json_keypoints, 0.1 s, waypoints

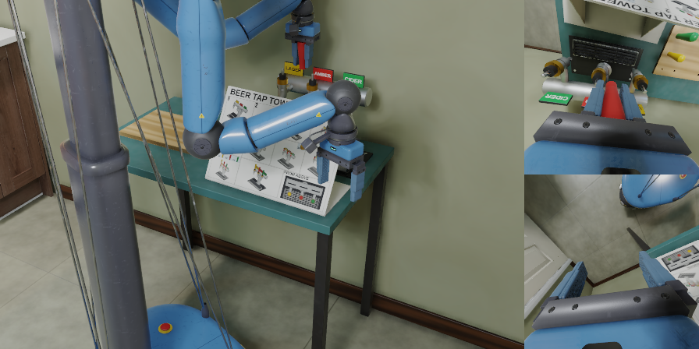R 290 -401 241, 1 -1 -100, 0 100 -1, 94. L 615 71 342, 6 2 -100, -33 94 0, 29. Base. Camera -616 -1202 969, 55 66 -50, 76 -64 -1
{"right": {"points": [288.0, -399.4, 360.6, 289.7, -457.9, 241.4, 289.7, -343.9, 239.9]}, "left": {"points": [608.1, 68.4, 461.7, 606.5, 93.7, 341.8, 622.9, 47.5, 341.9]}, "base": [0.0, 0.0, 0.000]}

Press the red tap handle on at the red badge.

{"right": {"points": [287.4, -399.9, 360.7, 289.5, -457.7, 241.1, 289.6, -343.7, 240.4]}, "left": {"points": [635.4, 46.5, 456.7, 633.0, 56.6, 336.7, 640.1, 37.4, 336.7]}, "base": [0.0, -0.5, 0.000]}
